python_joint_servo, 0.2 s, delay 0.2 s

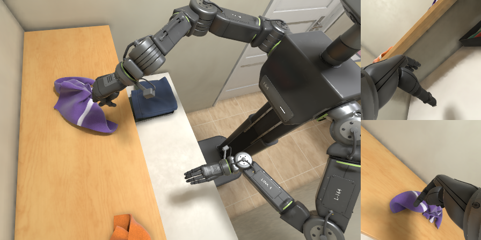R joints 99 21 -92 66 60 -62 53, 724 -98 523, 21 0 -98, 98 0 21, 0, tips 10 56 95, 19 20 92, 5 43 58, -9 36 47, -18 35 43. L joints 39 52 -87 123 -30 -68 96, 467 142 252, 53 -5 -85, -84 7 -53, 81, tips 13 11 103, 18 -89 104, 3 -89 106, -11 -90 102, -23 -88 86. Torso joints 941. Base. Camera 667 218 980, -27 -40 -87, -93 33 14
right.servo_j([1.732, 0.375, -1.598, 1.156, 1.041, -1.074, 0.925])
right.gripper.move(0.000)
right.move_thumb(0.010, 0.056, 0.095)
right.move_index(0.019, 0.020, 0.092)
right.move_middle(0.005, 0.043, 0.058)
right.move_ring(-0.009, 0.036, 0.047)
right.move_little(-0.018, 0.035, 0.043)
left.servo_j([0.678, 0.914, -1.519, 2.154, -0.525, -1.185, 1.678])
left.gripper.move(0.081)
left.move_thumb(0.013, 0.011, 0.103)
left.move_index(0.018, -0.089, 0.104)
left.move_middle(0.003, -0.089, 0.106)
left.move_ring(-0.011, -0.090, 0.102)
left.move_little(-0.023, -0.088, 0.086)
torso.move(0.941)
base.move(0.000, 0.000, 0.000)

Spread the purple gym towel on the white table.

right.servo_j([1.720, 0.348, -1.632, 1.190, 0.936, -1.128, 1.100])
right.move_thumb(0.010, 0.028, 0.104)
right.move_index(0.014, 0.050, 0.105)
right.move_middle(0.005, 0.037, 0.062)
right.move_ring(-0.009, 0.033, 0.052)
right.move_little(-0.019, 0.034, 0.047)
left.move_middle(0.004, -0.089, 0.106)
